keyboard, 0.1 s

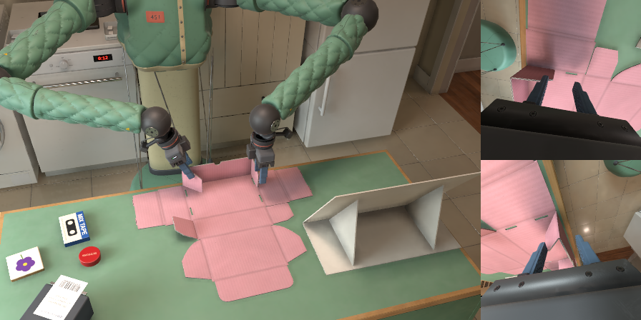R -133 1013 1123, 41 91 8, -19 0 98, 56. L 90 1009 1099, 0 100 0, 22 0 -98, 48. Base. Camera 1092, 2 66 75, 100 -3 0

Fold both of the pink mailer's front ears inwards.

R> a3 r9 s4 k1 e7 j1
